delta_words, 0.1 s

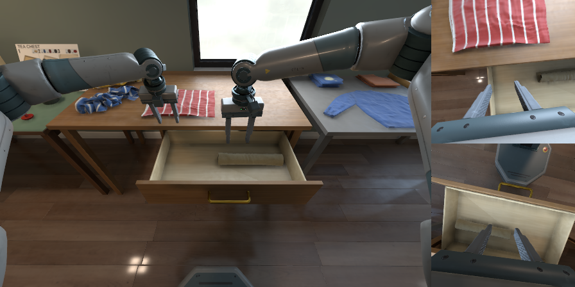R 85 429 448, 1 100 0, -100 1 -5, 63. L -205 429 569, -1 97 23, 100 0 5, 64. Base. Head 0 45. Camera 1328, 0 71 70, 100 0 0

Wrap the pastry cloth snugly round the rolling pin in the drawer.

R left 5 up 1 cw 3 tipleft 1 L left 1 away 6 cw 3 E500499
